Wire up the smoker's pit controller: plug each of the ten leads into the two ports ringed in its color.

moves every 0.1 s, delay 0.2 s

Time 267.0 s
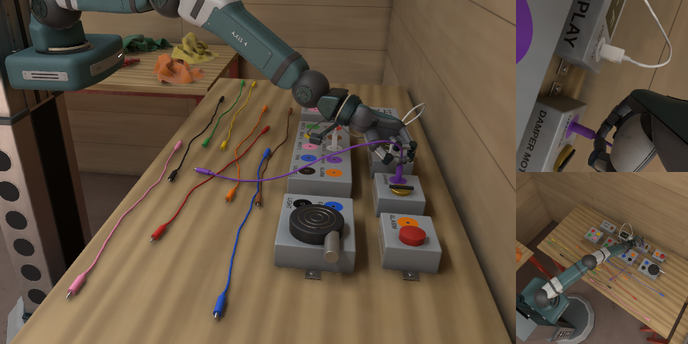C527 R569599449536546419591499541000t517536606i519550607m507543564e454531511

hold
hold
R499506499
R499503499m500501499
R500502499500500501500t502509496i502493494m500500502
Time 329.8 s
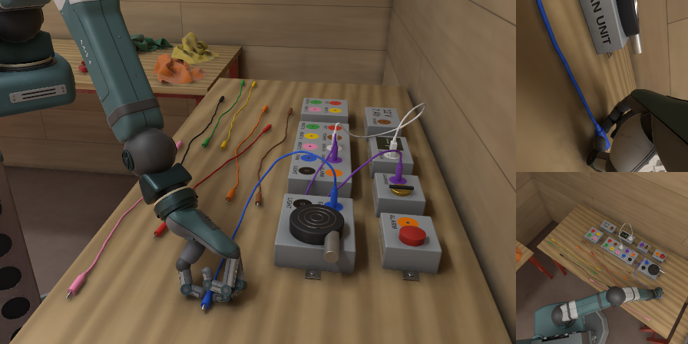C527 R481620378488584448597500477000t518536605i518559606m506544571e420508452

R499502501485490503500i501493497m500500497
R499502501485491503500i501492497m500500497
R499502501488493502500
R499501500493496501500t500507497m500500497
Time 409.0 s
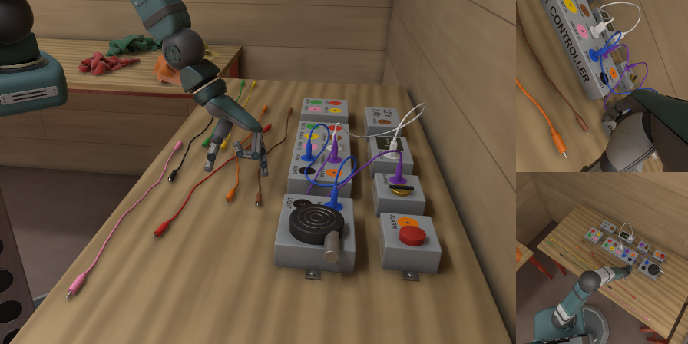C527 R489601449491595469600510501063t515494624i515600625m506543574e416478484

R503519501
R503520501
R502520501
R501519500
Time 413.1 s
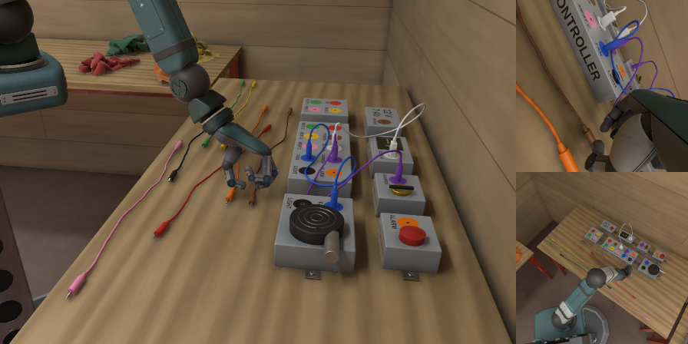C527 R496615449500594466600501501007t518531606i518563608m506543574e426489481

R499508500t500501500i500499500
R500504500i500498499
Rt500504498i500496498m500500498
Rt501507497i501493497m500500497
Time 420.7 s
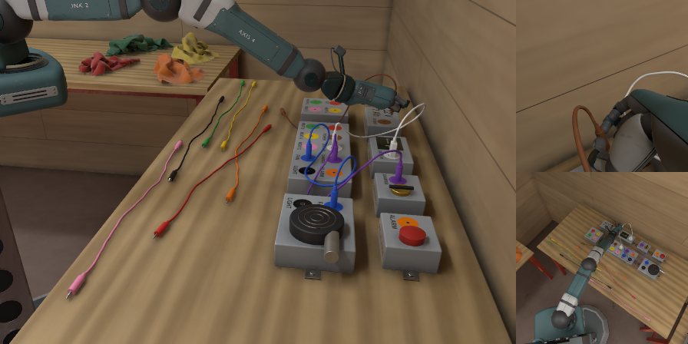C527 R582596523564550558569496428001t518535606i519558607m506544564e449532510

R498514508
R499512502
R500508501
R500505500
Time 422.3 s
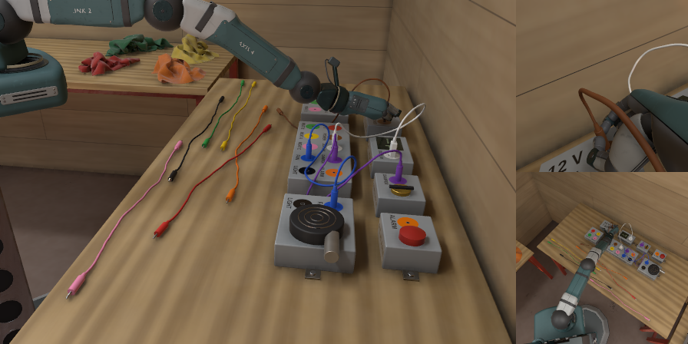C527 R580604529564547561570498428001t519536606i518558607m506545563e449538512

R499506499
R500506498t500512494
R501506500
R501507502
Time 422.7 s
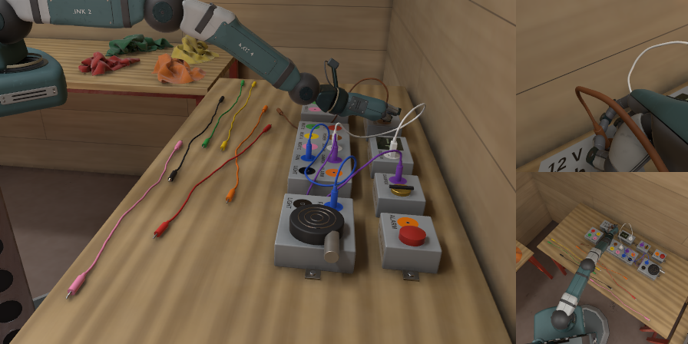C527 R579605530564547561570498428000t520537605i522557607m506545563e449539513

R500507501
R499507500
hold
hold
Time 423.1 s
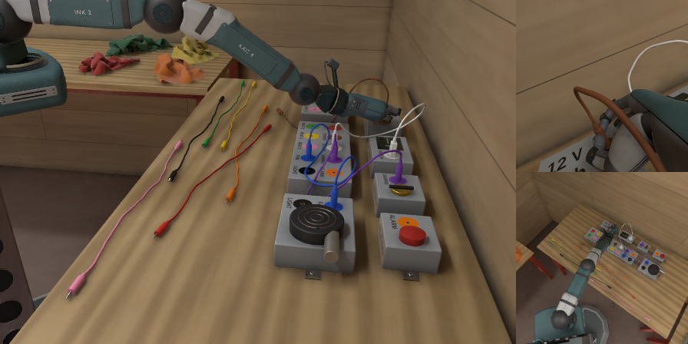C527 R580605530564547561570498429000t520537605i522557607m506545563e449539513

R500504500
R500502500t500509496i499489494
R500501500t500503499i499496498
Rt500499500i500501500
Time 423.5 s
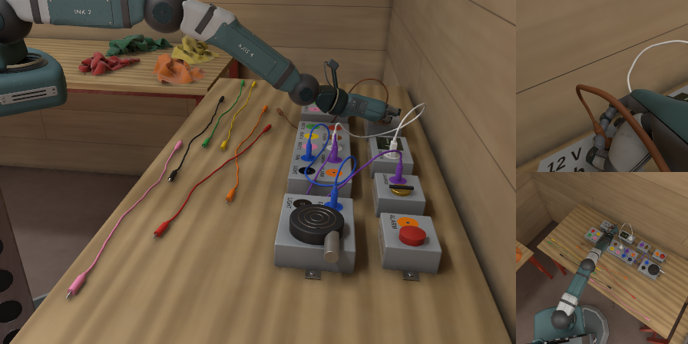C527 R579605530564547561570498428000t520537605i522557607m506545563e449539513

Rt500497501i500503500
Rt500495501i501505500
Rt499494501i498506500m500499505
Rt498495500i497505500m500498507
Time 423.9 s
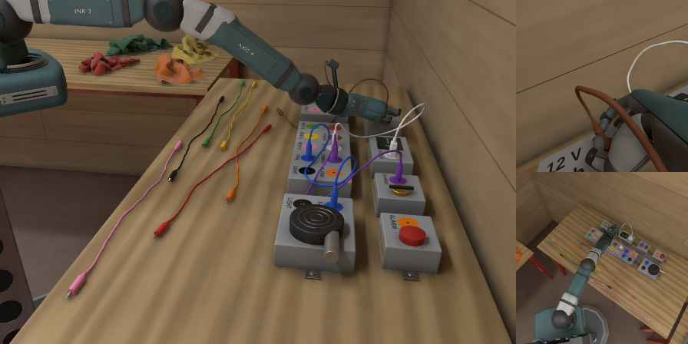C527 R579605530564547561570498428002t520535606i522559607m506545563e449539513

Rt498498500m500498507
Ri497500501m500500506
R500498500t499500500i498500500m500500504
R500496500m500500503
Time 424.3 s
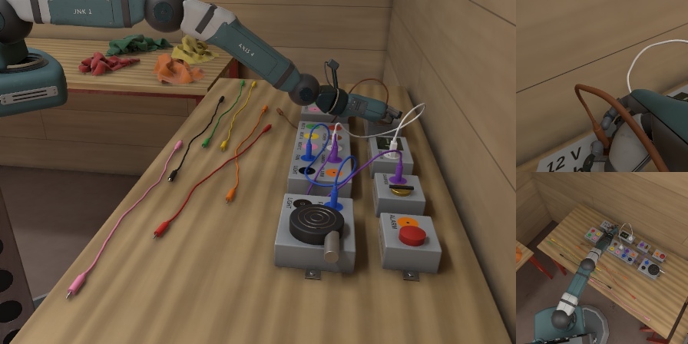C527 R579605530564547561570498428010t519529606i520565607m506543569e449539513

hold
hold
hold
R500496500
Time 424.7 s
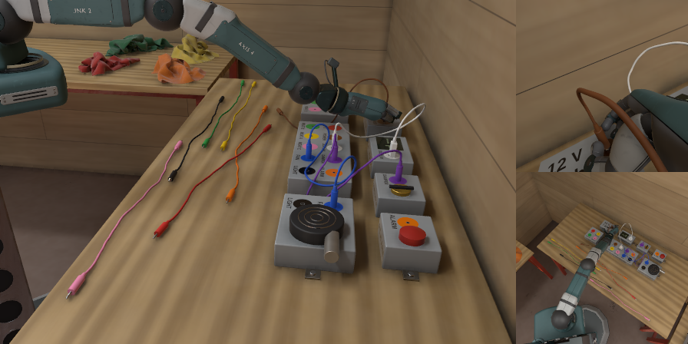C527 R579604530564547561570498428010t518529606i518565607m506543574e449538513

R501493500
R501489499501500500500
R501489499501501501500
R501490499
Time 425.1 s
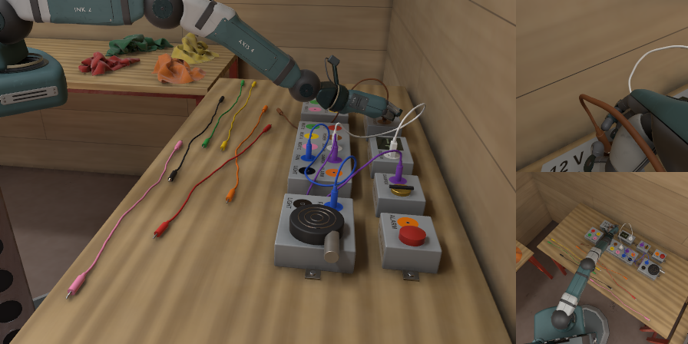C527 R580602530564547561570498428010t518529606i518565607m506543574e449537513

R500493499
R500496499
hold
Rt500505500i500495500
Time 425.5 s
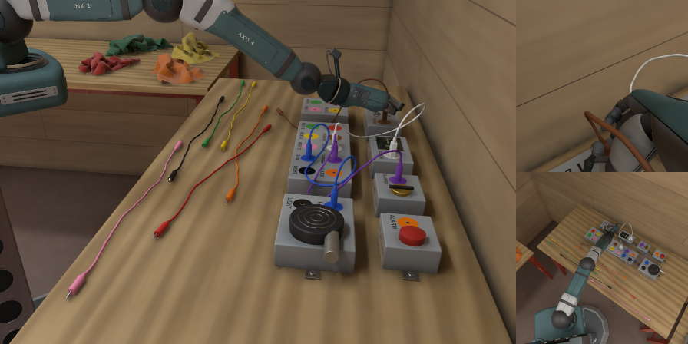C527 R580599529564547561569500428010t518529606i518565607m506543574e449534512

hold
hold
Ri501495500
Rt500501500
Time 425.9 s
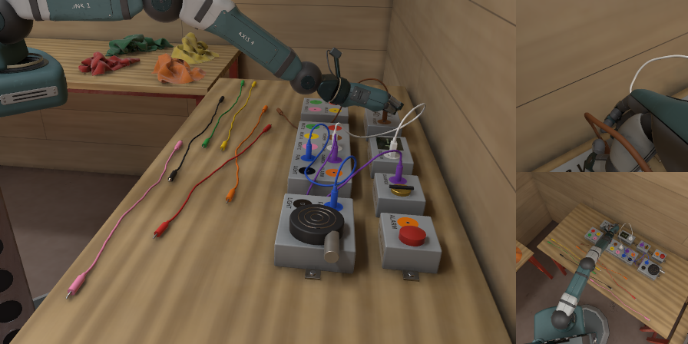C527 R580598529564547561569500428004t518533606i518561608m506543574e449533512

Rt500501500i501495500
Rt500502500i500495500
Rt500503500i500495500
Rt500503500i500495500
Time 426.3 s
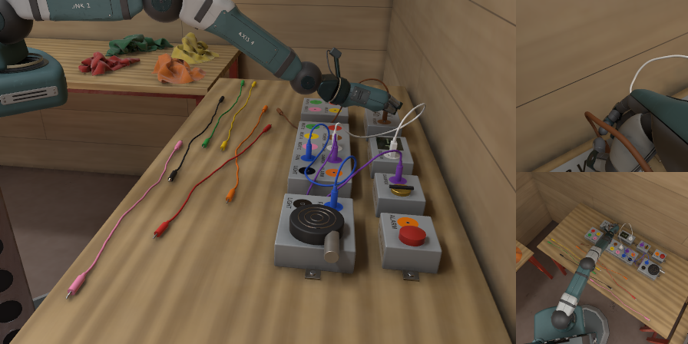C527 R580598529564547561569500428000t518535607i519556608m506543574e449533512

Rt500499500i501495500
Rt500502498i500497498
Rt501510494i502491494m500500498
Rt502516492i503487491m500500497
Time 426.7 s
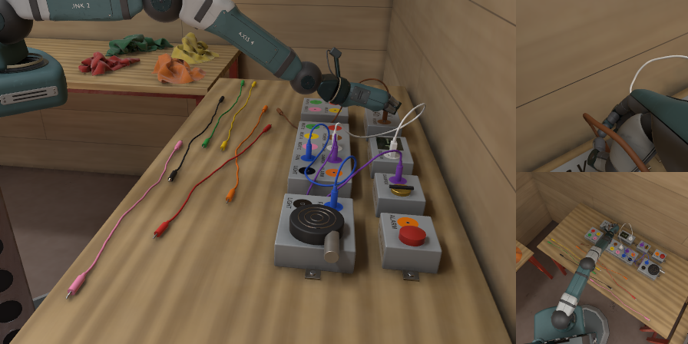C527 R580598529564547561569500428000t518535607i519552609m506543574e449533512

Rt502516491i503486491m500500497
Rt501512493i502490493m500500497
R501502500t500508496i501493496m500500497
R501503500m500500497
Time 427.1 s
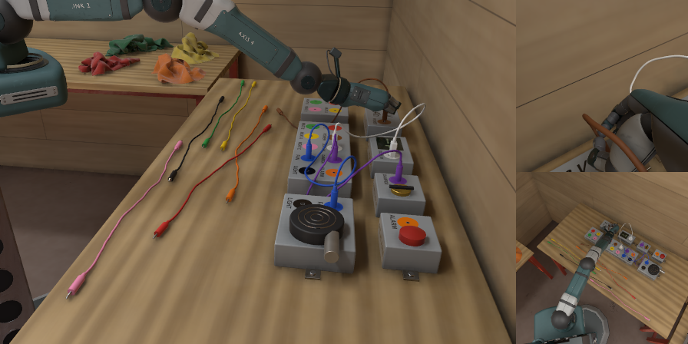C527 R580598529564547561569500428000t518537607i519552608m506543571e449533512

R500505500t501508496i502492495m500500497
R499506500t501510495i502491494m500500497
R499508500t501511494i502490493m500500497
R499509500t501513493i502489492m500500497
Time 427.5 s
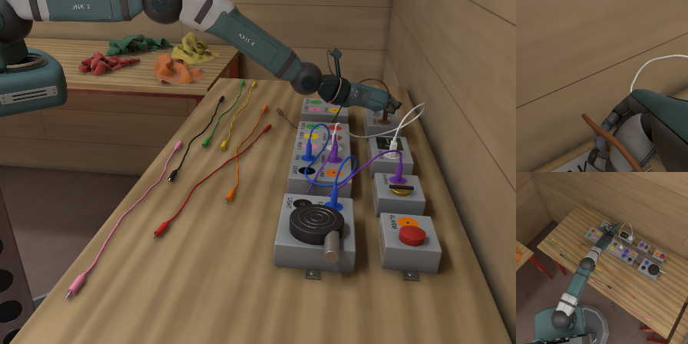C527 R580599529564547561569499428000t518537606i519552608m507543567e449534512

R500509500t501514493i502487492m500501498
R500510501t501515492i502486491
R499511501m500501499
R498511500m500501499
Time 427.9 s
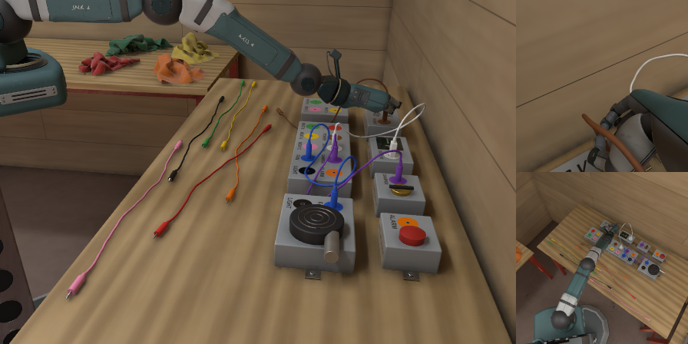C527 R580599529564547561569499428000t518537606i520552608m507544564e449535512

R498512499
R499513499
R499513500
R499514501
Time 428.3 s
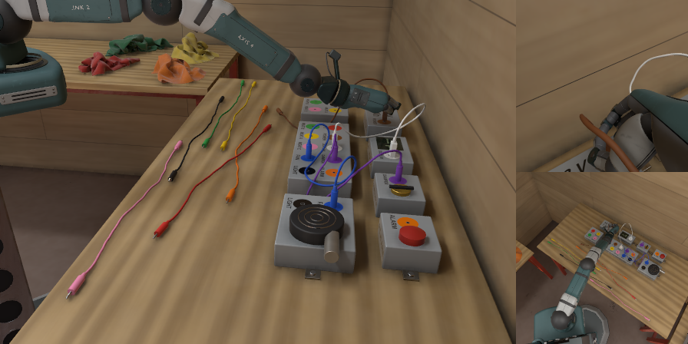C527 R580599529564546561569499428000t518537606i520552608m507545563e449535512

hold
hold
hold
hold
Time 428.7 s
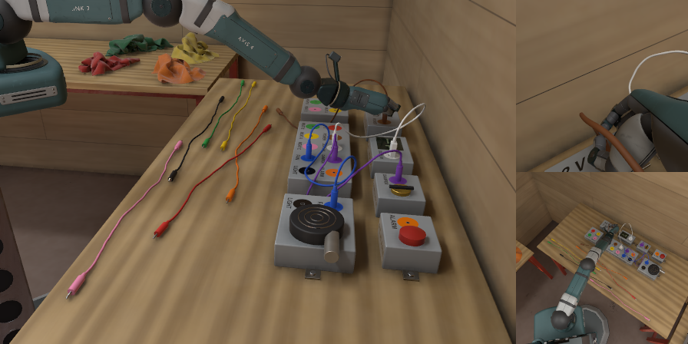C527 R580600529564546561569499428000t518537606i519552608m507545563e449536512

R499506500
R500502500
Rt501510495i502492494m500499503
R500502500t500500499i500504498m500498507
Rt500493500i499512499m500499509
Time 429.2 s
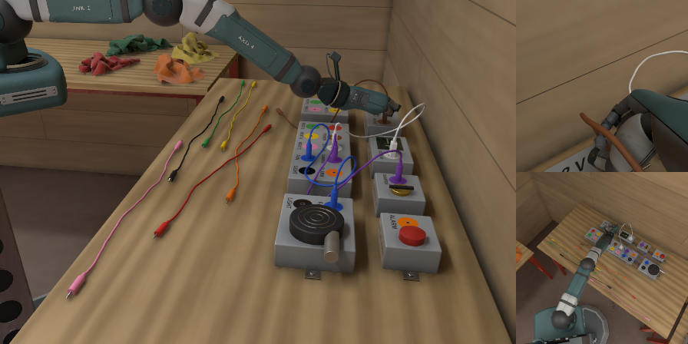C527 R580600529564547561569499428000t518537606i519552608m507545563e449535512

Rt499491501i498513500m500500505
Rt499490502m500500502
Rt499496501i499504501m500500502
Rm500500503
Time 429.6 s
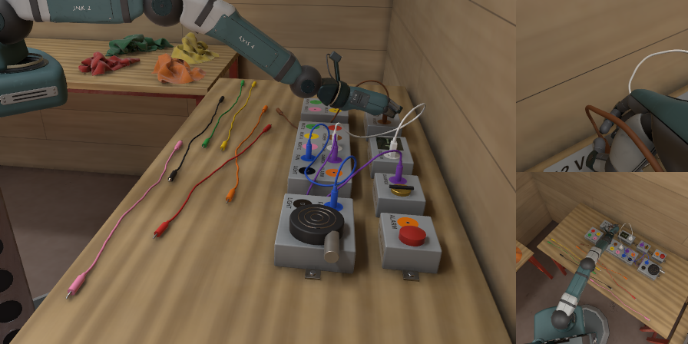C527 R580601529564547561569500428005t518532606i518562607m507543571e449535512

Rt500501499i500499500
Ri500499500
hold
hold
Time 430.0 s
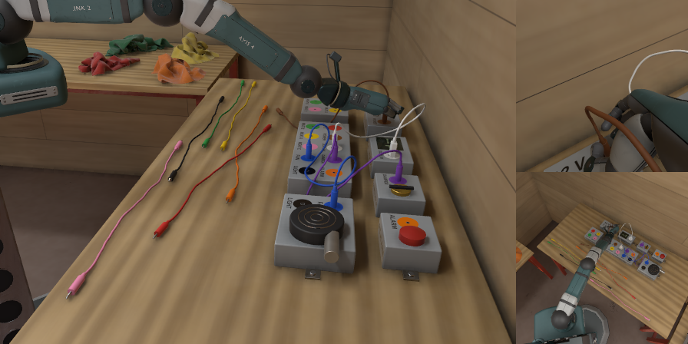C527 R580601529564547561569500428011t517528606i517565608m507543574e449535512

R496496496
R491491492500501500500
R486483488501502500500
R482477487t500502500
R470477489500501500500t501503499i501496498
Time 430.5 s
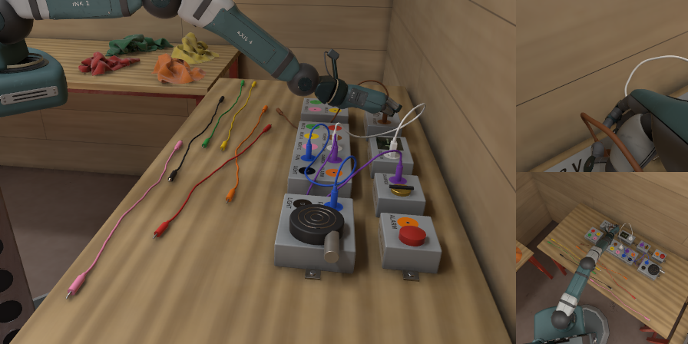C527 R578598527564547560569500427011t517528606i517565608m507543574e449531512

R456480492t500502500i500498500
R444483494500500501500t500504499i501495498m500500499
R438486498499500502500t500500501i500500501m500500501
R439495510494496504500t501504498i501495498m500500499
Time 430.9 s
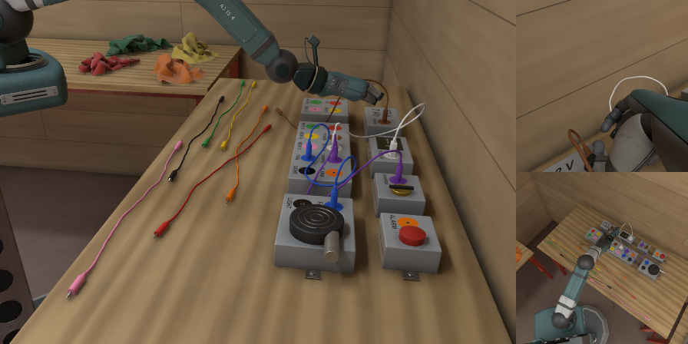C527 R563589522566547559567500426007t518531606i518563607m507543574e444511510

R443504523489491507500t500499501i500502501m500500501
R453515537484486511500
R461521547481482513500i499503501
R464525551480480513500
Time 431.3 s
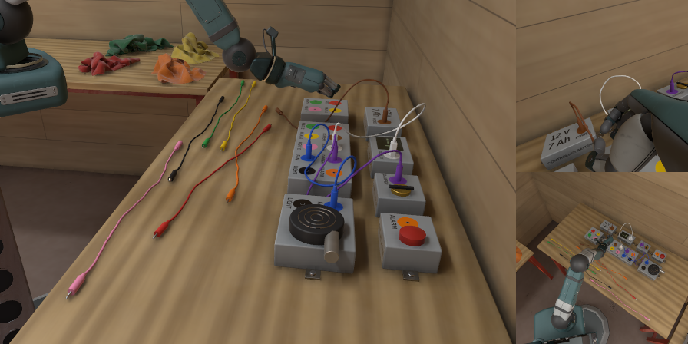C527 R538588526558557558573497431004t518533606i518561607m507543574e434493511

R465524551481479512500
R466524549483479511500
R467522547485479510500
R471520542487482508500
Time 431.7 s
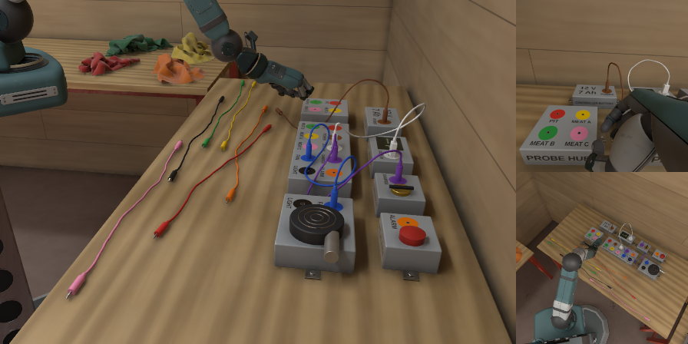C527 R522599546530581551590495456006t518532607i518563608m507543574e430488518

R475516536489484506500
R481512527492487504500
R486509520494491503500
R493505512497495502500
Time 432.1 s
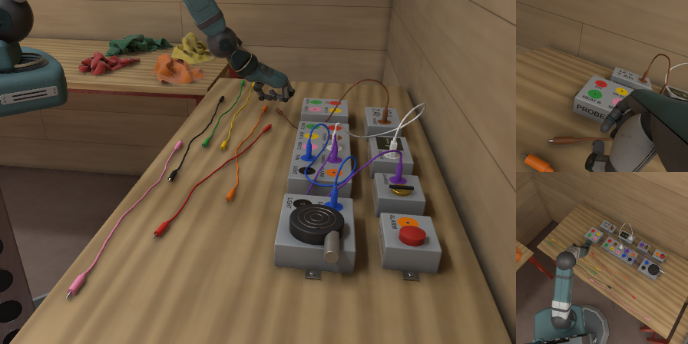C527 R509607561509591540598498481006t518532607i518563608m507543574e428489527

hold
hold
R500500500
R500501501500500500500t500499500
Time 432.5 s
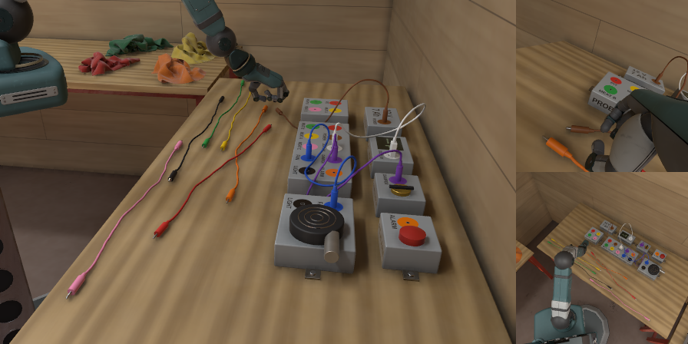C527 R507609565505593537599500488006t518532607i518563608m507543574e428489529

R503503503497496500500
R508505507494492500500
R511508510491489500500
R513509512489486500500
R514511513488484500500
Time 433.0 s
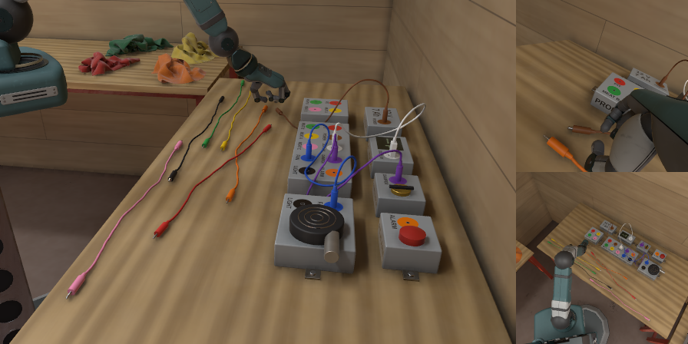C527 R508611566503594533600500493007t518531607i518563608m507543574e429491530

R514512513489485499500
R509515509493490499500
R504516504497495500500
R501514501
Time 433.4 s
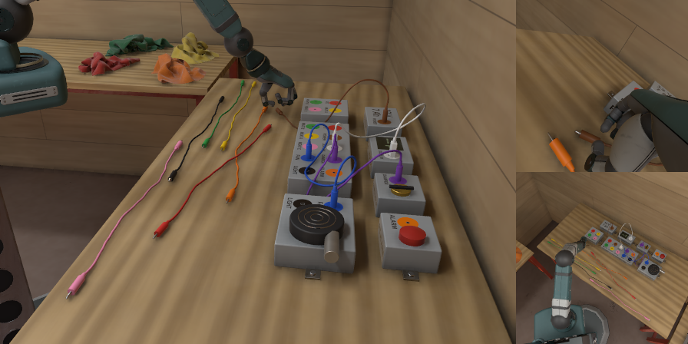C527 R513615571498599517599500514007t518531607i518563608m507543574e432498534

R500510500500500500500t500504500i501496500
R500505500t500503499i500498499m500500499
Rt500503500i500497500m499500500
Rt500502499i500498499
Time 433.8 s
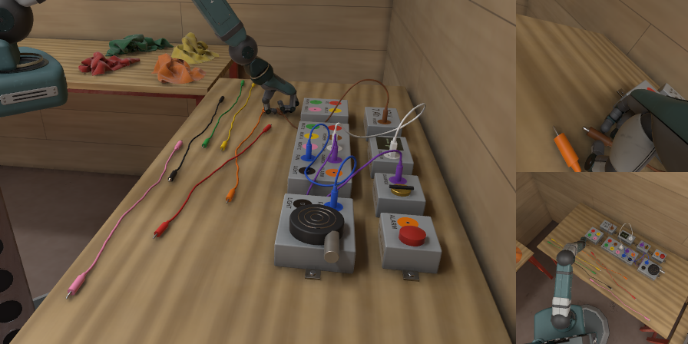C527 R514621572497599514598500519006t518531606i518562608m507543574e435503535

Rt500504498i501495498m500500497
Rt500507497i501493497
Rt501506497m500500497
R500500499504504499500t501507498i501494498m500500497
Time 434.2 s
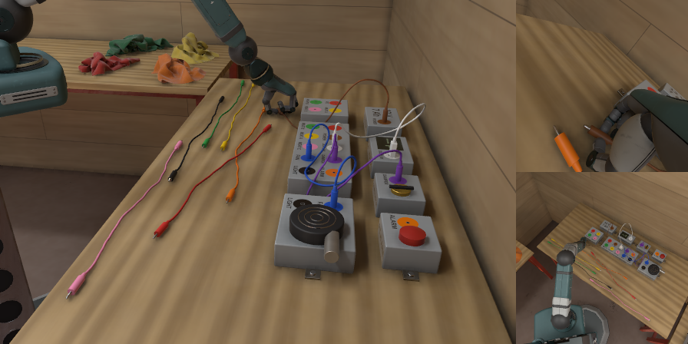C527 R514621572497599514598500519001t518535605i518559607m506543573e435503535

R500501499508508498500m500500497
R500501499511512498500m500500497
R499501499514514498500t500505498m500500497
R499502500517516497500t501503499i501496498m500500497
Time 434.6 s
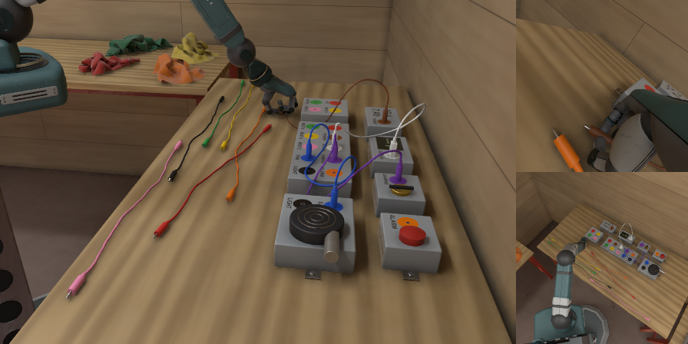C527 R515621572500598519599498513000t518536605i519558607m506543569e435503535

R499502500518517497500t500502500i500497499m500500497
R499502499519516497500t500501500i500498499m500501498
R499503499519516498500m500501500
R499503500519515498500t501500500i500499499m500500502
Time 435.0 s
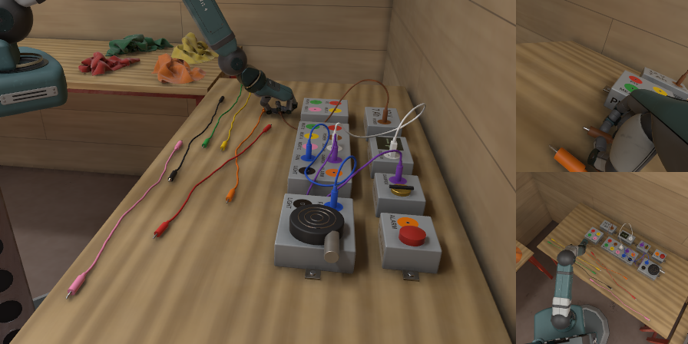C527 R515621573510591540599494489000t518536605i518558607m506543565e435503534

R499503500518513498500i500499500m500500503
R500503500516511498500i500498499m500500503
R500502500513508498500t500502500i501496499
R500501500507505499500t500506498i501494498m500501500
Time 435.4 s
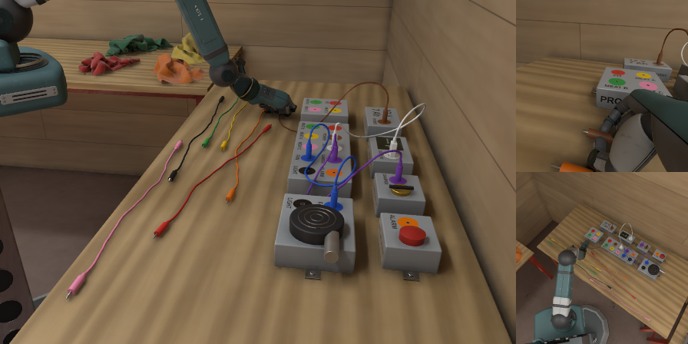C527 R515621573523577559595497468001t518535605i518559607m506544566e436505534

R500499500t500508497i501492497m500500498
R500494501i501492496m500500497
R500489501500500500500t501508496m500500497
R500483500m500501498
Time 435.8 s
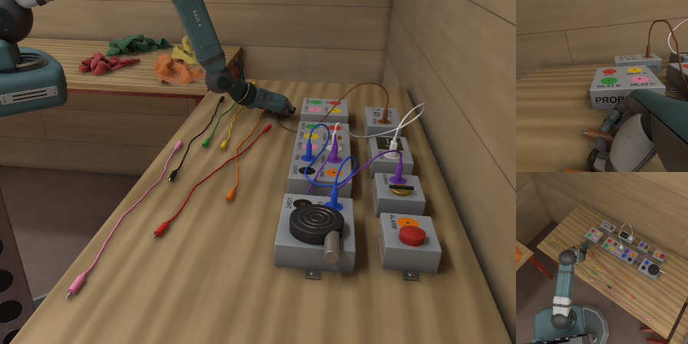C527 R515620573528570566592500460000t518536606i518558607m506544566e437507534

R499482500
R500487500
R500495501
hold
